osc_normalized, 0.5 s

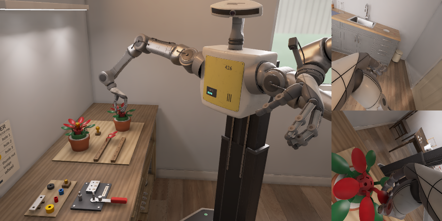R 281 -701 168, 30 23 -93, -82 56 -13, 14, tips 15 31 136, 26 75 136, 6 48 125, -11 67 132. L 457 450 548, 68 -37 -63, -37 -92 13, 104, tips 9 10 133, 25 -112 135, 6 -113 135, -11 -113 131. Base. Camera 986 729 785, -56 -74 -37, -80 60 2

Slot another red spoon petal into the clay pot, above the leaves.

[0.000, 0.000, 0.000, 0.000, 0.000, 0.000, 0.58, -0.013, -0.093, 0.004, 0.005, 0.026, 0.003, 0.000, 0.000, 0.000, 0.002, 0.023, 0.004, 0.000, 0.000, 0.000, 0.000, 0.000, 0.000, -1.00, 0.000, 0.000, 0.000, 0.000, 0.000, 0.000, 0.000, 0.000, 0.000, 0.000, 0.000, 0.000, 0.000, 0.000, 0.000]
